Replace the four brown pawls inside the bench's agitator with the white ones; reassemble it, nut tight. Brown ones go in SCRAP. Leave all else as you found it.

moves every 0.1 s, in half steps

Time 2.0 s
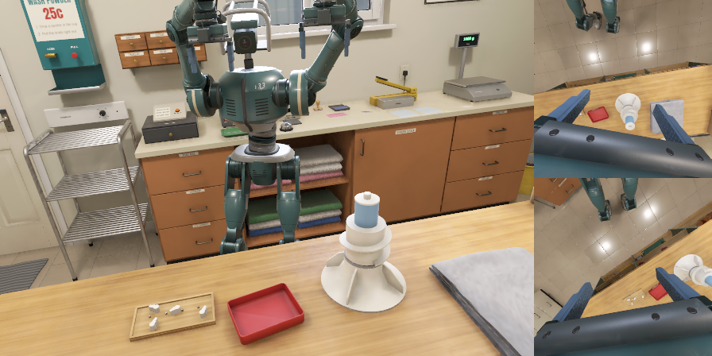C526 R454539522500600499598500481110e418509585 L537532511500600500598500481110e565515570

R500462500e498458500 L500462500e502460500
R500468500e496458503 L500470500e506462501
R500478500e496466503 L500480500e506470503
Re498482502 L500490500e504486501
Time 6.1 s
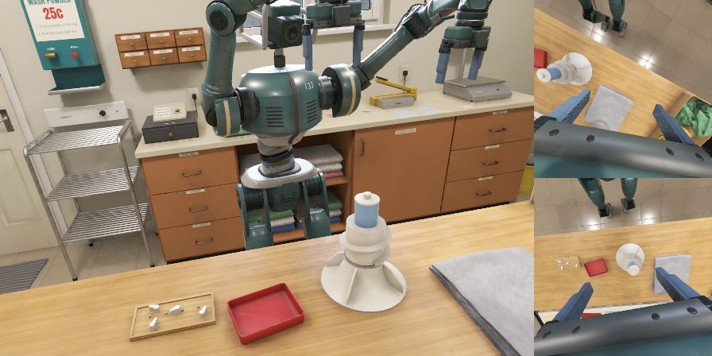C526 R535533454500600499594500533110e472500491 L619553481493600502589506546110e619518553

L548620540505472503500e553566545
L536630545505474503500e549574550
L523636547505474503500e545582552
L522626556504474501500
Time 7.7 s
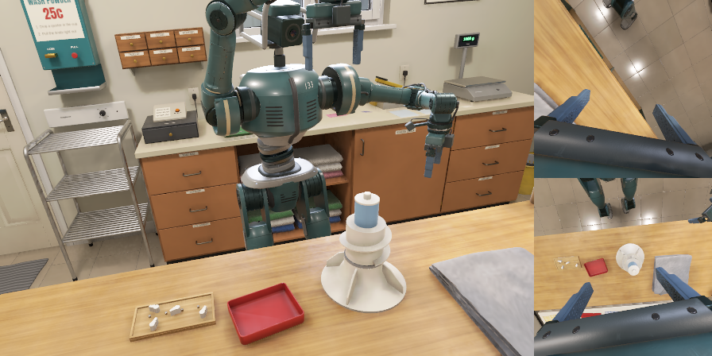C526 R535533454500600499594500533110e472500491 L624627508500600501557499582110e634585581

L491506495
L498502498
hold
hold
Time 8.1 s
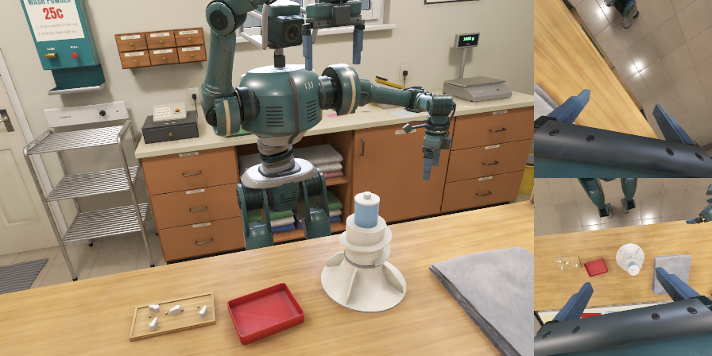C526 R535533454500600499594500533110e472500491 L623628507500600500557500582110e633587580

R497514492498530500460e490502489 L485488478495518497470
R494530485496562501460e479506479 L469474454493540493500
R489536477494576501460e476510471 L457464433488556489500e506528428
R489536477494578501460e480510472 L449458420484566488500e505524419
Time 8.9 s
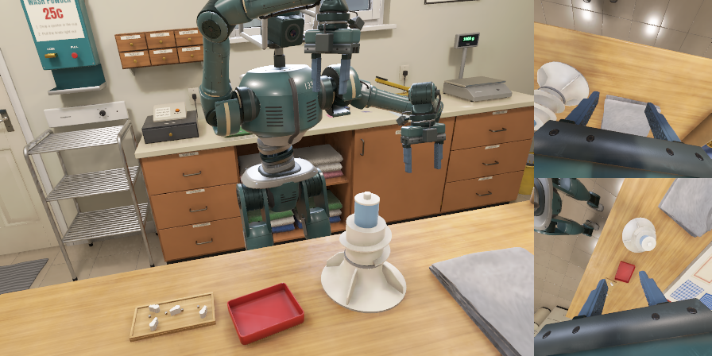C526 R531547447494600493577501436051e467503483 L603612478502597475600500510080e635591554

R490534483495578505500e507510489 L438456416478570501500
R490534483495578507500e510514485 L438456416478570503500
R489536481495578507500e512514484 L436458418479570507500
R490536483497578506500e514514486 L435462420479570509500
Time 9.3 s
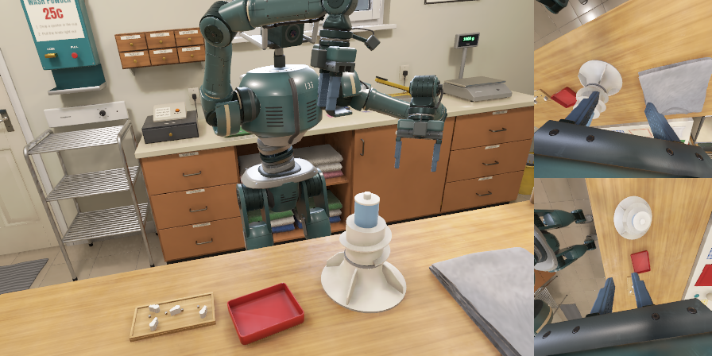C526 R529555443486599496528500404030e469506480 L589603460483592464591501458080e630593537

R490534485499578508500e513518480 L430468419479570511500
R490534485499578508500e513518480 L430474419482570513500
R490536485501578508500e509522475 L430480419484570516500
R492536485501578508500e504526471 L429486423486570518500
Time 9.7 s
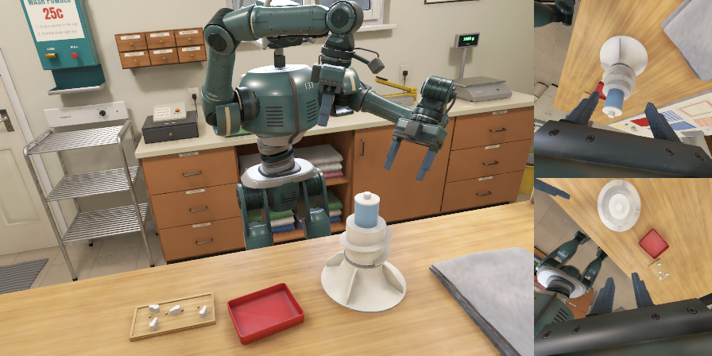C526 R527562440481598507470501405030e472510475 L574598442454584470557501418080e622594520

R492534485501578506500e498528468 L431494427488568518500
R492534487503578506500e496528470 L438504434490560515500
R492534487505578505500e492530469 L460524455493542511500
R494536487505578505500e485530466 L481540478497522506500
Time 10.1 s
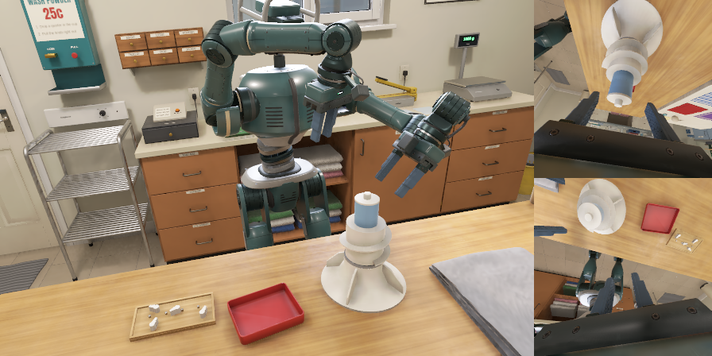C526 R525570437485597520422501437030e471516468 L563600430438577487521500402080e609592504

R496536486505578505500e479528466 L495530493
R498536486505578503500e474528469
R496536486506578503500e468526472
R496534484506578501500e462526473
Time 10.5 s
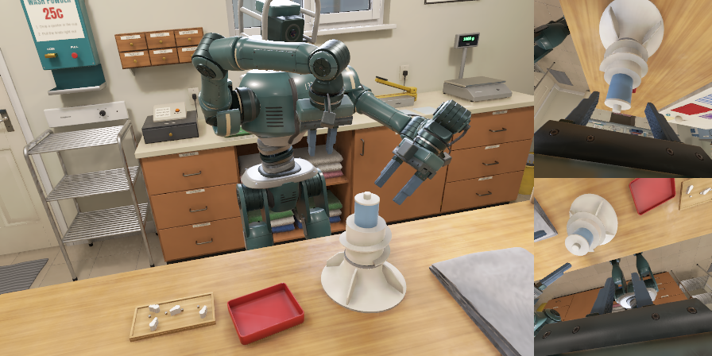C526 R525578434498595530400500492030e465523462 L562603430437577488519500402080e608593504

R498534482506578501500e454524476
R500536482506578499500e451524478
R500536482506576499500e445526479
R497536480506578497500e446520485
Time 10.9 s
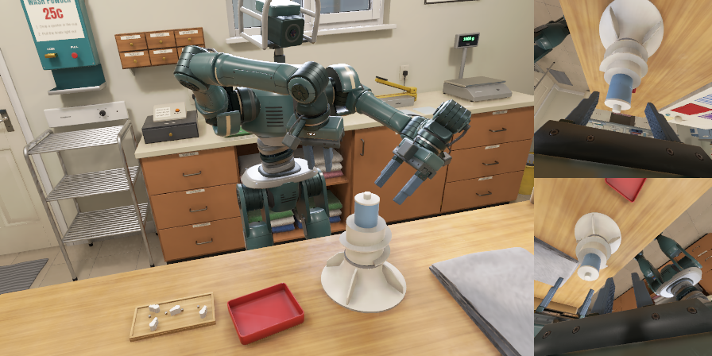C526 R524585430517594531412500548030e455528457 L562603430437577487520500402080e608593504

R499536478506578497500e447514493
R499536478505578495500e447512497
R499540478503578495500e447512499
R497546478503574495500e451514499
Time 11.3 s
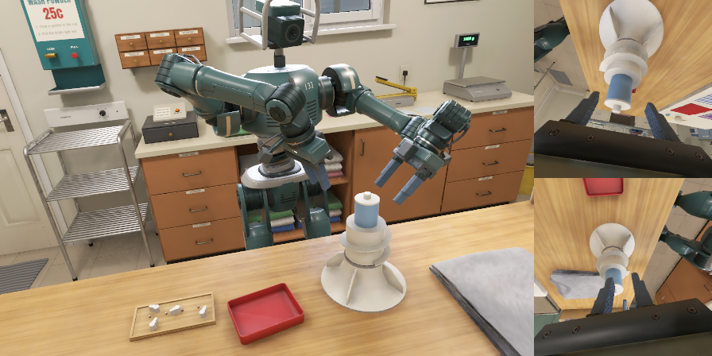C526 R524593425534592520447500585030e443531456 L562603430437577487520500402080e608593504

R495562480501562496500e463518495 L500500500
R496578484501546496500e474532489
R499588492500524498500e490540483
R500592498500508500500
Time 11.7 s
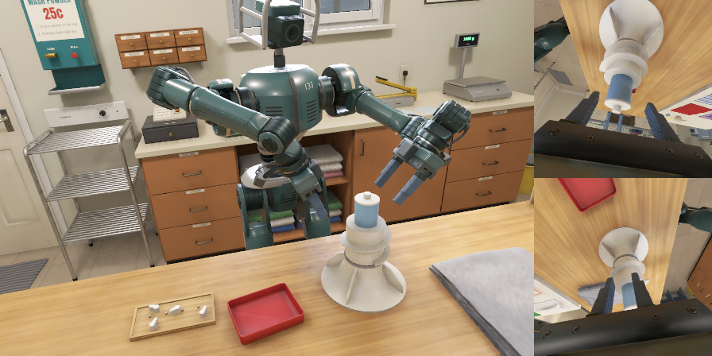C526 R524611422542591508480500598030e438537453 L562603430437577487520500402080e608593504

R500590498
R500592500e509550481
R500592500e506558481
R498592500
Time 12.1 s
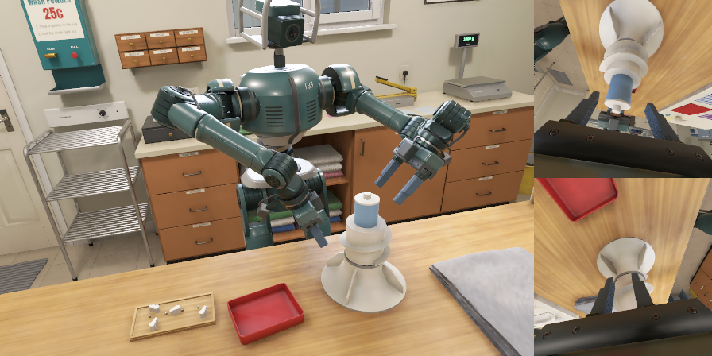C526 R524631422542590509480500598030e439548449 L562603430437577487520500402080e608593504

R498590500
R500588500
R500580500
R498566498
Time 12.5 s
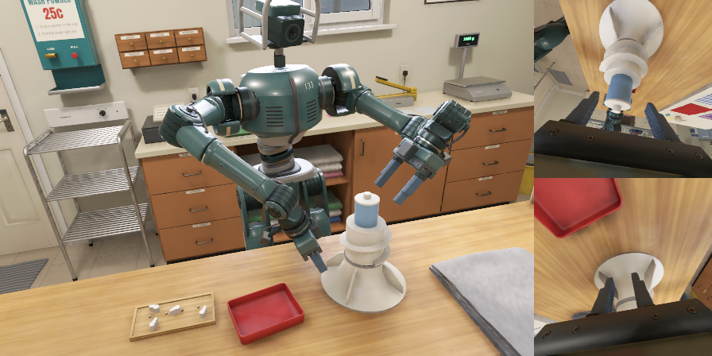C526 R524649422542590509480500598030e443559447 L562603430437577487520500402080e608593504

R500538500
R500512500
hold
hold
hold
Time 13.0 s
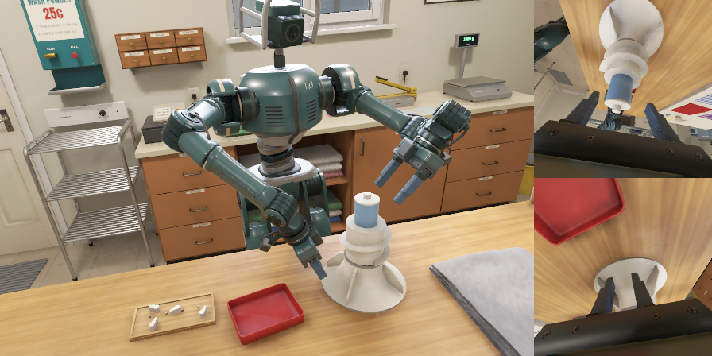C526 R524652422542590508480500598030e444562446 L562603430437577487520500402080e608593504

R523520509 L480516499
R545544516 L460534499
R538558515 L451546497
R519556506 L453546494
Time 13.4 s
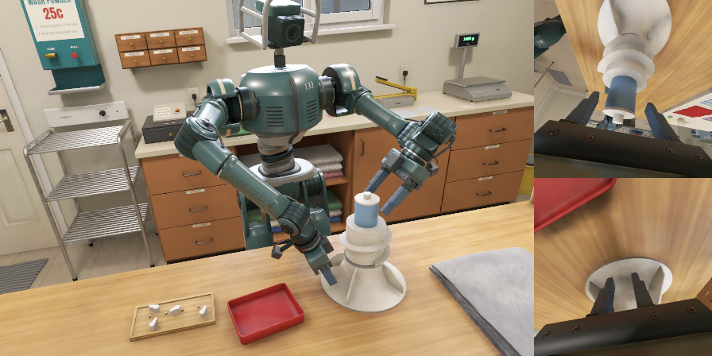C526 R530662425542590509480500598030e451567445 L554610429437577488520500402080e605597504

R504546501 L459540495
R500534502 L469534496
R500524500 L479526495
L485524494
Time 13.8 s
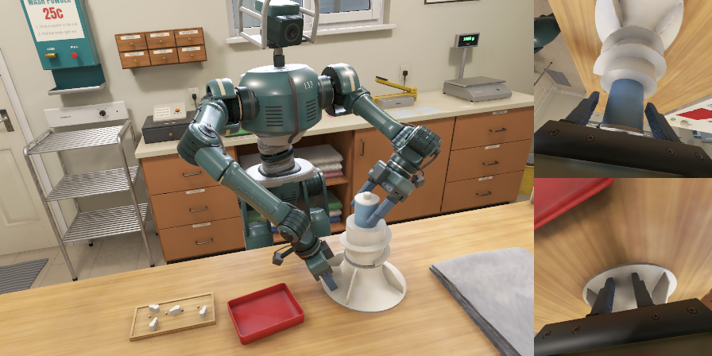C526 R531665425543590508480500598030e452571445 L547617429437577487520500402080e602601503

L493514493
L499506496
hold
L504502497502500500460
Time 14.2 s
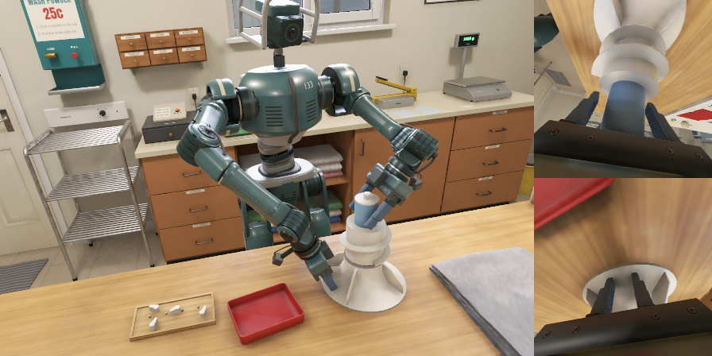C526 R531665425544590509480500598030e452571445 L547618429437577487520500402080e601602503

L503502495502500500460
L501502496500500500460
L501502496500500500460
L501502496500500500460
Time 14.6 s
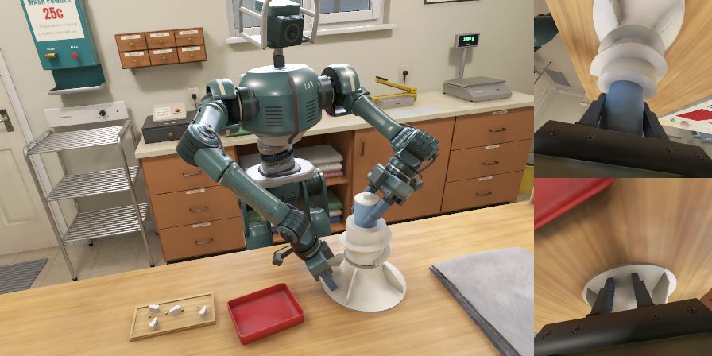C526 R531665425544590509480500598030e452571445 L547618428437577487520500402056e601602503

R498524500499500506500 L500502500500502500460
L502502500502502500490
L502502500502500500490
L502502500500500500490
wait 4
L502492500
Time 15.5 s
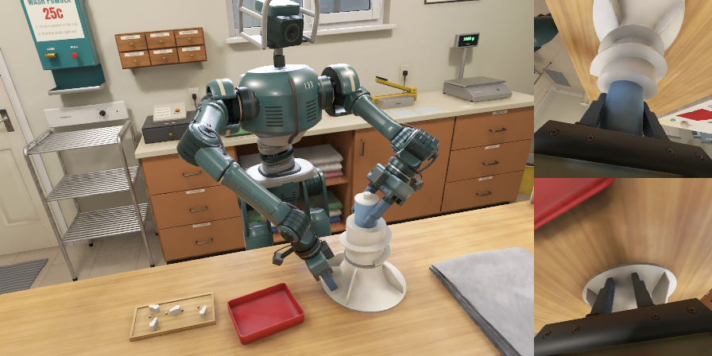C526 R531665425543590509480500598030e452571445 L547618428437577487520500402055e601602503

L502482500
L502470500
L502458500
L502458498
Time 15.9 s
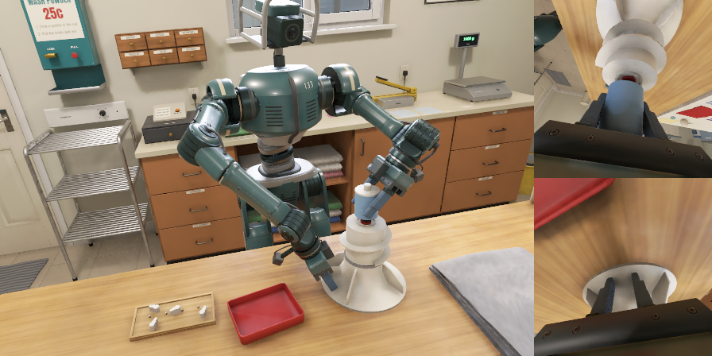C526 R531665425543590509480500598030e452571445 L547611429438577487520500402055e601599502

L501454496
L501470496
hold
hold
hold
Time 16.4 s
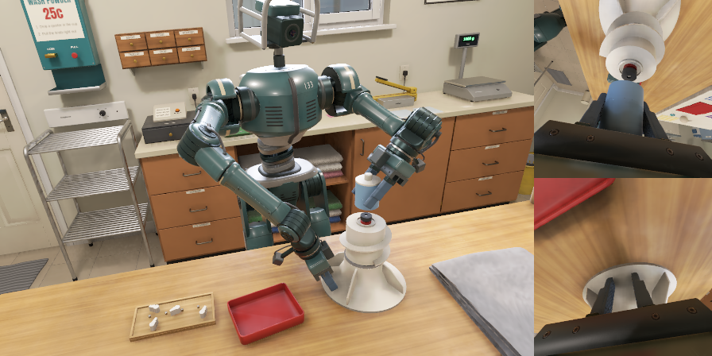C526 R531665425543590509480500598030e452571445 L547606429437577487520500402055e601596500

hold
L501504494
L501506494
hold
hold
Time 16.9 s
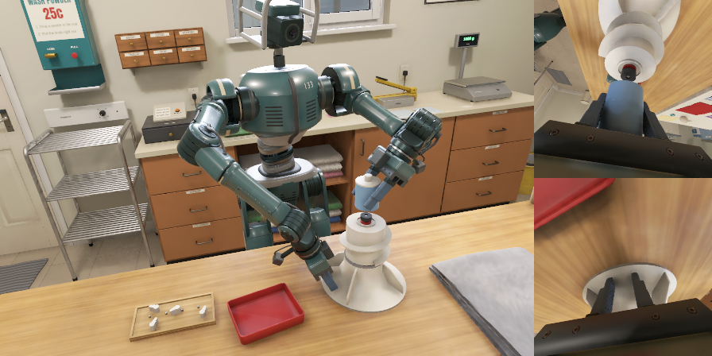C526 R531665425543590509480500598030e452571445 L547606428437577487520500402055e601596500

L503502495
hold
R500514500 L510502501502498500500
R500484500 L532506516502494500500
R500446500 L557508533500488502500
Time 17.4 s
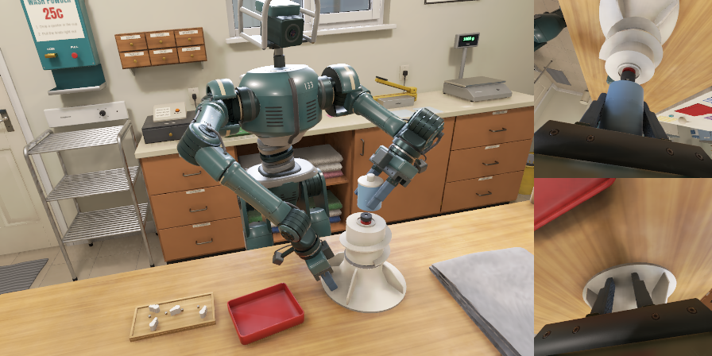C526 R531664425542590509480500598030e452570445 L550607429438577487522501402055e603597502

R502406500 L577506546500484502500
R500390502 L584506555500482500500
R500390500500500500500 L588510555500482500500
R500390500 L588516553500480500500
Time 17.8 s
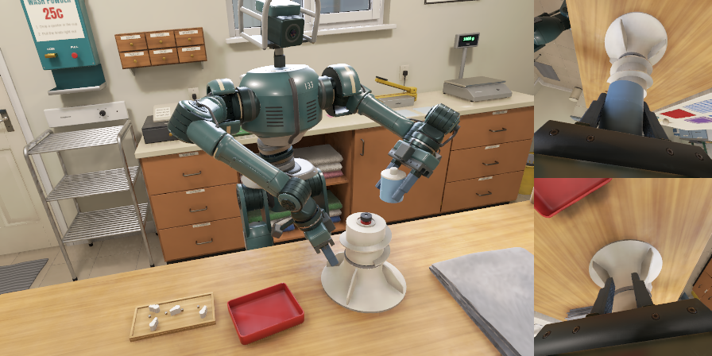C526 R531642425541591508480500598030e448555447 L568609440440577478535500406055e616602517

R500390502 L586522551502480500500
R500390502 L579536548502478500500e544506587
R502392500 L568558541500478500500e534512590
R514402502499504508510 L555578533500478500500
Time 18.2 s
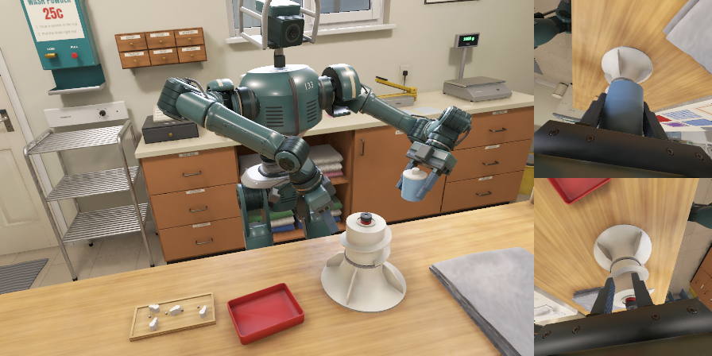C526 R531618425541591508480500598030e444542450 L585617451444577468550500413055e625605536

R541426506497514525500 L539592521500478500500
R566454511495524541500 L528600512500480500500
R581474513497530549500 L521602509500482500500
R577490514498528547500 L515600506500486500500
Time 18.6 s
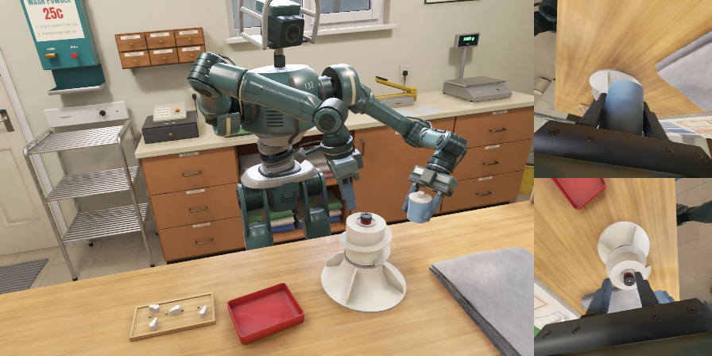C526 R543606427517599501496499600040e467532456 L592638454449577460562501422055e625610549

R554514513498520533500 L508594503500490498500
R527530508498510518500 L504586501
R508524501 L500578500
R502508500 L500568500
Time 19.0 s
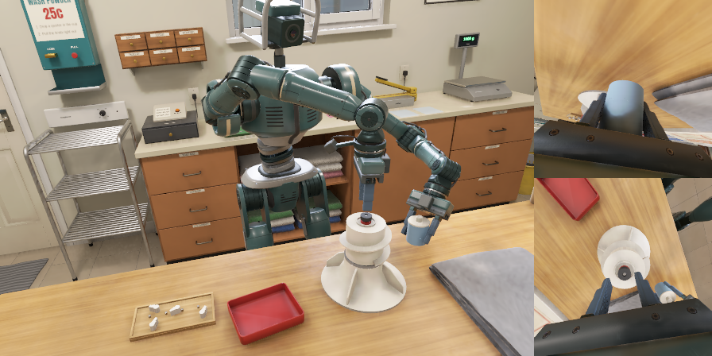C526 R551610429500600500506500600040e485536460 L593657454452577458566500424055e621616553

L498548502
L500528502500498500500
L500522500
L500518498
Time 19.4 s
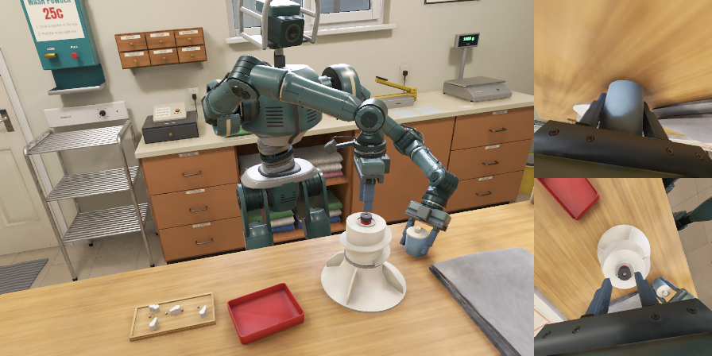C526 R551610429500600500506500600040e485536460 L593665455452577458566500425055e619619553

L500510500
hold
hold
hold
L500508502500500500525
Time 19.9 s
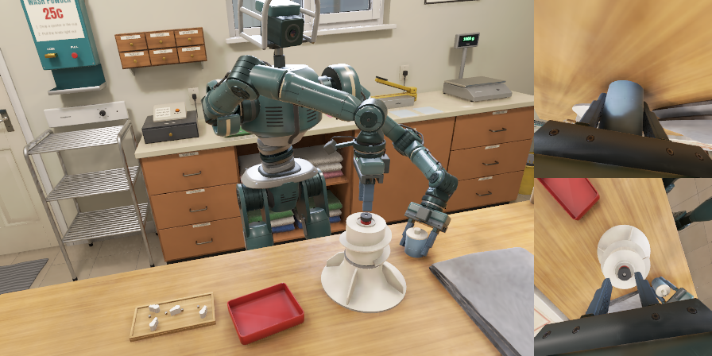C526 R551610429500600500505500600040e485536460 L593665454452577458566500425055e619619553

hold
hold
hold
hold
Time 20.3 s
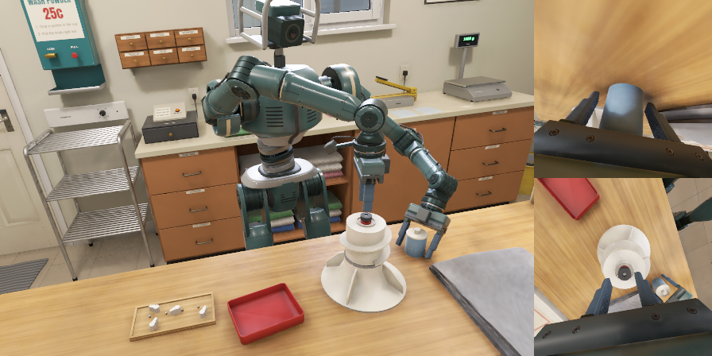C526 R551610429500600500505500600040e485536460 L593666455452577458566500425080e619619553

L500500500
hold
R504518499 L502482502509502491500
R506544501 L505456503521502477500
R506550501 L507436505530500468500
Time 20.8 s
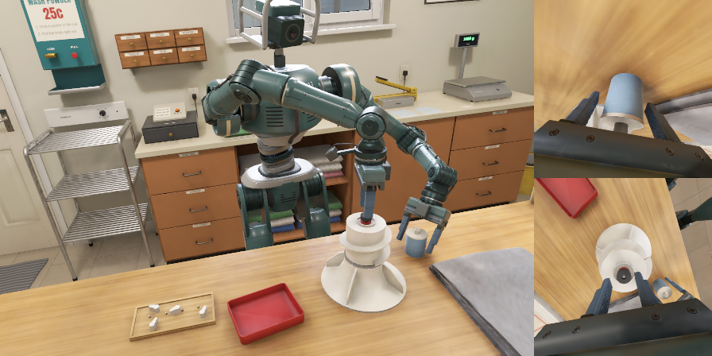C526 R552616430500600500505500600040e486538459 L594660455461586466566500425080e621616550

R502540500 L509428507533500463500
R500524500 L511424507533500461500
R500510500 L509422507533500461500
L509428509531500463500
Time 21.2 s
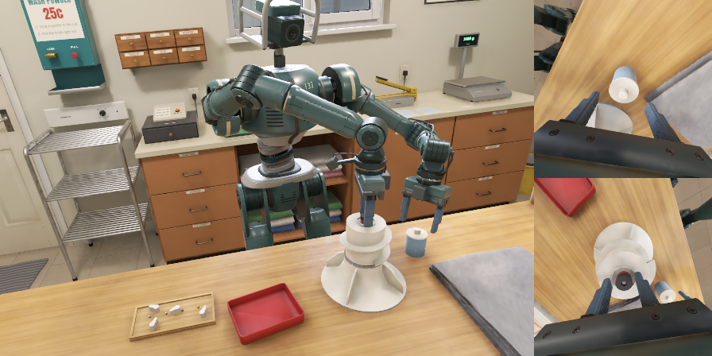C526 R552620429500600500505500600040e487541459 L596643457488599489566500425080e623608535

R500500500500502500460 L509436507528500468500e499448432
L505458505519500479500e502456455
R500500500500500500500
hold
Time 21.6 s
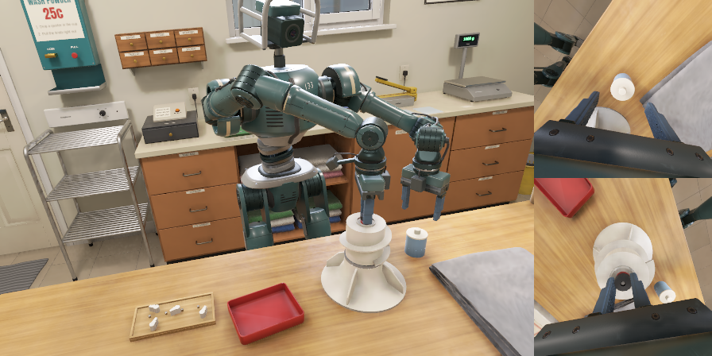C526 R552620430500600500506500600026e487541459 L597636458501600500566500425080e623600526

L500502500
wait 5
L500500502
hold
hold
